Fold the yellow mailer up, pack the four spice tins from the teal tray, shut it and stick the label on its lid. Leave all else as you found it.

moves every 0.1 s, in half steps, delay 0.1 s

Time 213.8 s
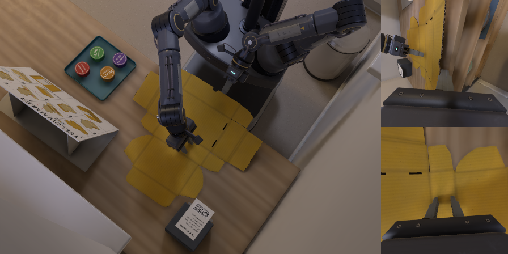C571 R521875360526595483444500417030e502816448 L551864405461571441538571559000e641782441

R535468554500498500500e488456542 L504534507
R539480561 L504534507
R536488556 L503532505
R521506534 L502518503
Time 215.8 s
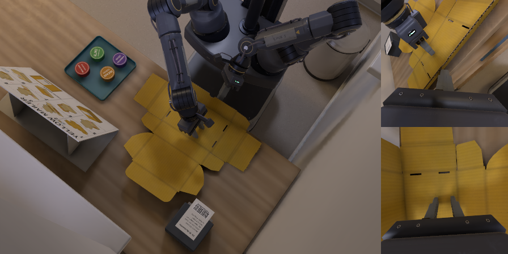C571 R531875374527595483445501417030e499806459 L548865401461571442488559580000e637782438

L486490473511474522500
L484494473512474523500
L484500473513474522500
L482504474512474521500
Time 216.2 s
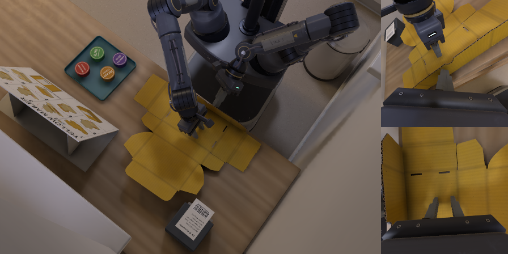C571 R531875374527595483445500417030e499806459 L545864395461571441464547581000e634782436

L485508474512474521500
L486514476512474521500
L491514482512474521500
L508498505512474521500
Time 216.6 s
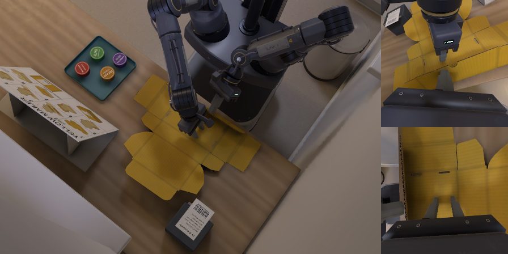C571 R531875374526595482445500417030e499806459 L542865391461571441445533577000e629782433

L523480531513474522500
L532480546512476521500
L534482549513476518540
L527464533512478516540
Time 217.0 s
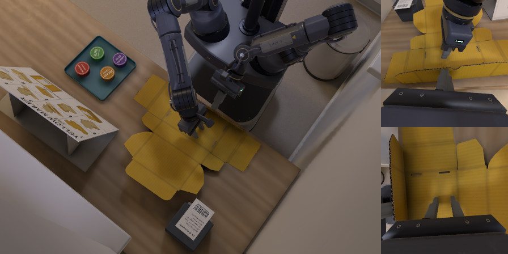C571 R531875374526595482445500417030e499806459 L545863395461570441425513565000e634782437

L516446511509482515540
L498458480506490510540
L481488453504496502540
L472524445500500500540
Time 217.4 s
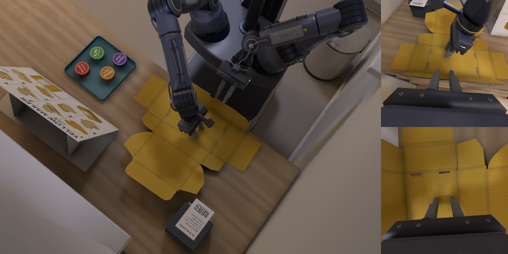C571 R531875374526595482445500417030e499806459 L548854397461570441417500555029e642782441

L471552452500500500537
L481570472
L491576489
L498560501
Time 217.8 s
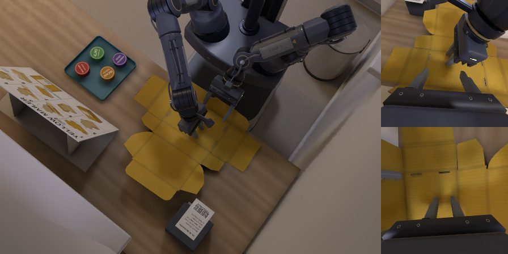C571 R531875374526595482445500417030e499806459 L542864387462571441416500554080e631782434

L499540503
L499530503
L501528502
L501520502
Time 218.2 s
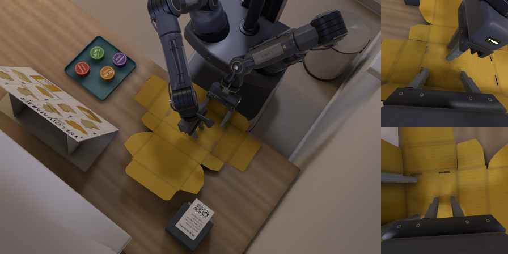C571 R531875374526595482445500417030e499806459 L542874386461571441416500555080e624783429

hold
L504520502503500498500
hold
hold
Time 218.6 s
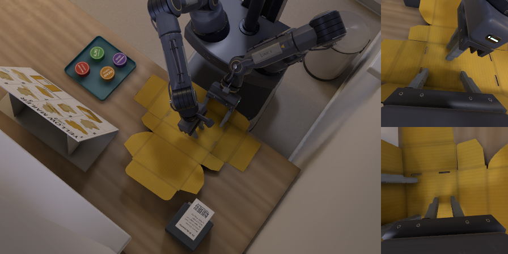C571 R531875374526595482445500417030e499806459 L542874386460569440416500555080e623783429

R483468491501510497540
R468426477497522490540
R452418466490534480540
R438444463487542475540
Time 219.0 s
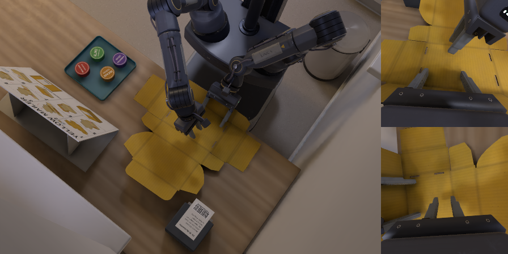C571 R527868371528594479438501421030e498805461 L542874386460569440416500555080e624783429

R429456459484548470540
R431458460484550470540
R429458459486550469540
R429460459486548469529
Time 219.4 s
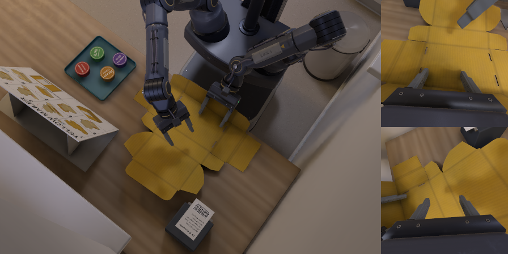C571 R513857363536584459416510446081e492805465 L542874386460569440416500555080e624783429

R429460459484548470500
R426458458483550468500
R427460460484548470500
R426468458485546472500
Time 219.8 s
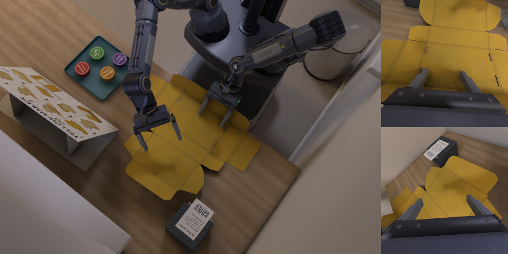C571 R497848353535569437406527478110e487807468 L542874386460569440416500555080e624783429

R425502452488536477500
R429540447492524486500
R453578453496512493500
R489592467497504499500
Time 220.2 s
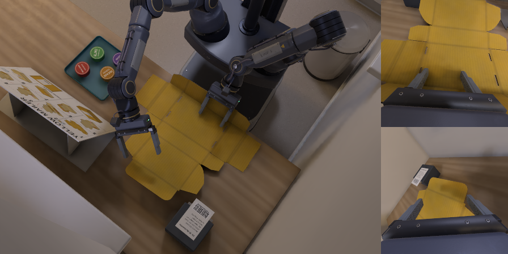C571 R480849343526558423409542501110e483814464 L542874386460569440416500555080e624783429

R513564476
R525526480
R530502480
R530496484500498500495
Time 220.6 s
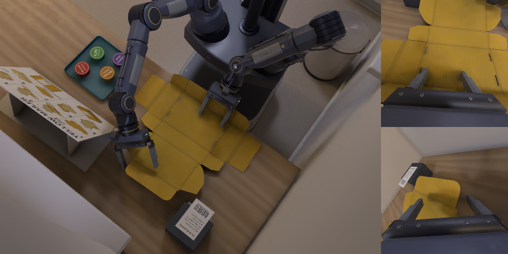C571 R481862337525557422410543502110e483821459 L542874386460569440416500555080e624783429

R523468500500494504500
R516436519497486511492
R517420532495476515500
R520428541494470517485
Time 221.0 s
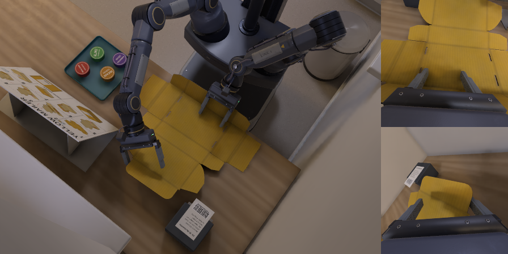C571 R486855336527557422408539497107e485818458 L542874386460569440416500555080e624783429

R523430547493468520500
R527434549495468519485
R528436555496468521500
R528442558493468520483
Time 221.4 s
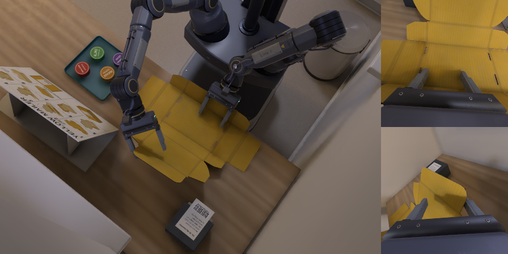C571 R490840346536558427407526475079e485812465 L542874386460569440416500555080e624783429

R526446563493468520500
R530450569495466522483
R532454569495466522500
R536460572496466521487
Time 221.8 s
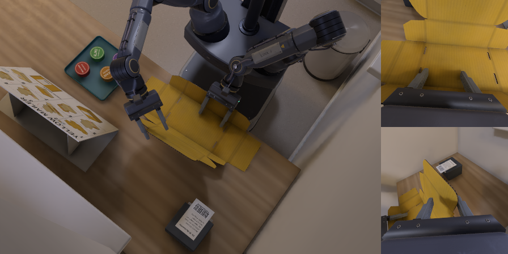C571 R495829360543562434413509452048e485805474 L542874386460569440416500555080e624783429

R537470573495468519500
R540478574495470519484e499476552
R543486575495470519500
R545492575493470520500
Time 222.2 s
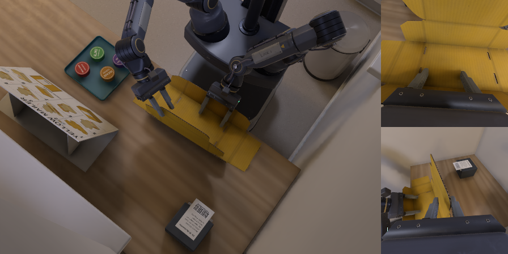C571 R503822375548566442426494433022e485798485 L542874386460569440416500555080e624783429

R546500573491474520500
R544510569487480522500
R545518567478488522500
R544522565471496522500
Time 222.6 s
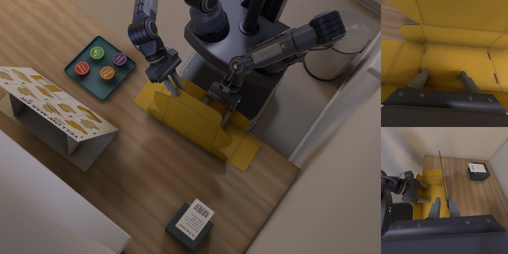C571 R513822391548570446443478421020e488792500 L542874386460569440416500555080e624783429

R540528560468498521500
R540534555469500523500
R531534544476500519500
R523528531482500513500
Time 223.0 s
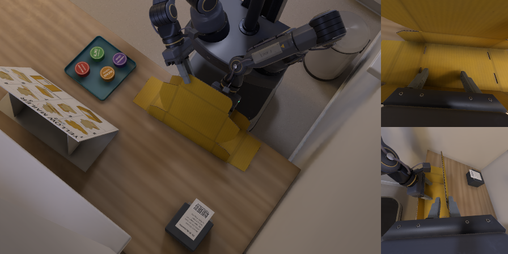C571 R522828404537562431450451429020e503784522 L542874386460569440416500555080e624783429

R517524525486500511500
R517524525486498511500
R517526525484498512500
R516526523483500510500
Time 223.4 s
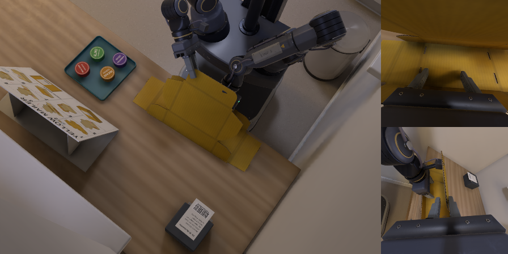C571 R526834411532556424456438436020e516782531 L542874386460569440416500555080e624783429

R516528523483500510500
R514526520486500511480
R509514511489500509500
R503502501494500506500
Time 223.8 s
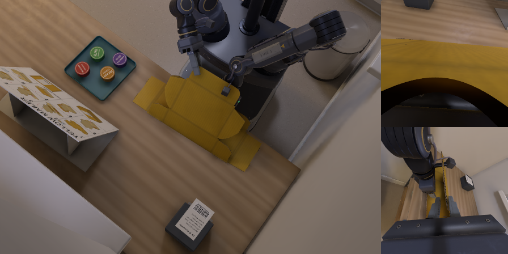C571 R529839416527548417461427444020e521782536 L542874387460569440416500555080e624783429

R498498497496500505500
R498498497495500503500
hold
hold
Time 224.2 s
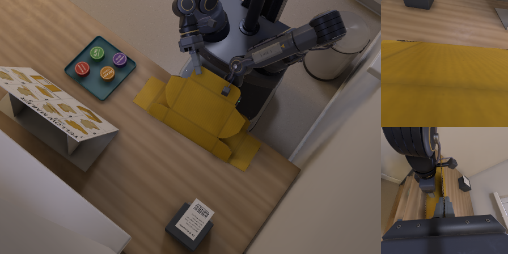C571 R529840416525546415464423448003e521782537 L542874387460569440416500555080e624783429

R498498497
hold
R499500498
R497496495
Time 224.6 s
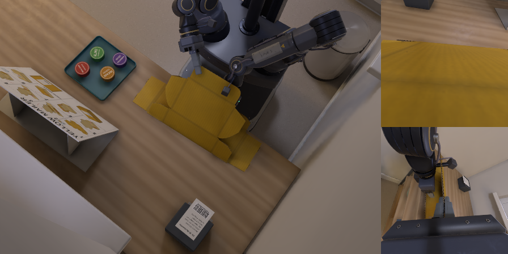C571 R529839416525546415464422448002e521782537 L542874387460569440416500555080e624783429

R483474475495500503500
R468452454491500505500
R460450440490500506500
R453454433487500505500
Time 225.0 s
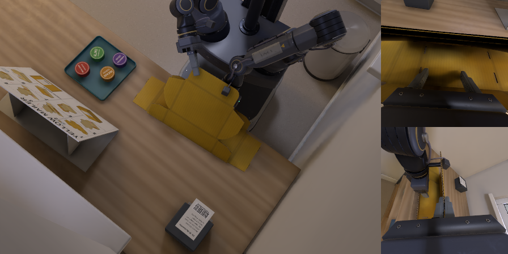C571 R526834411525544414467420450002e519782535 L542874387460569440416500555080e623783429

R448462429487502505500
R446470425488502507500
R443480425488502507500
R443490425488502507500
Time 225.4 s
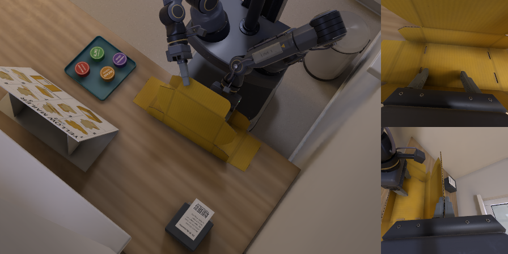C571 R517825396523538410471415457002e507783524 L542874387460569440416500555080e624783429

R441500426490502506500
R441510426490502506500
R441520428490502506500
R444526433490502506500
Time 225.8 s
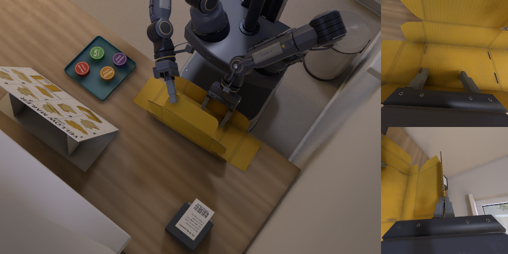C571 R506824380521531407476410464002e493788510 L542874386460569440416500555080e624783429

R442536434490502506500
R446540441491500505538
R467526468495500503500
R486510492
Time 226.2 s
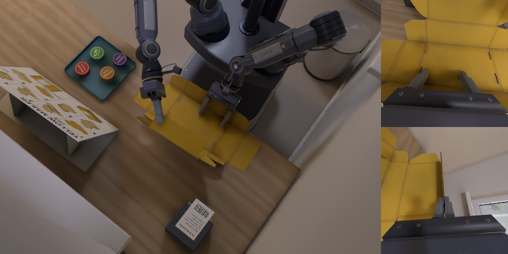C571 R496830365519525405480406471002e480799497 L542874386460569439416500555080e624783429

hold
hold
hold
hold
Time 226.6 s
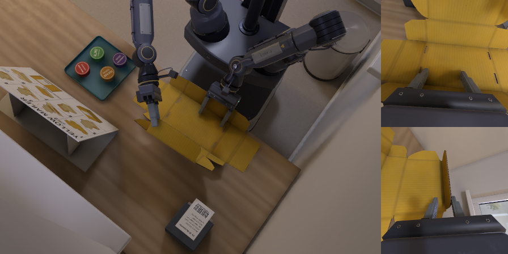C571 R493831364519524405480406472039e478801496 L541874386460569440416500555080e624783429

hold
R499500503
R480500517
R456500531
R444500538
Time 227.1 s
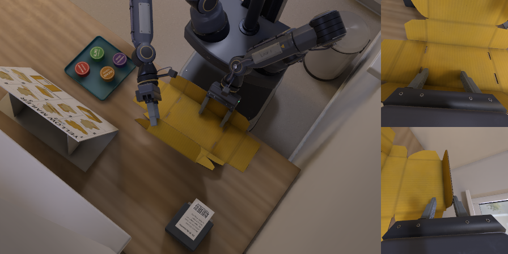C571 R492831365519524405481406472041e477801498 L542874386460569440416500555080e624783429

R447500536
R468498524
hold
hold
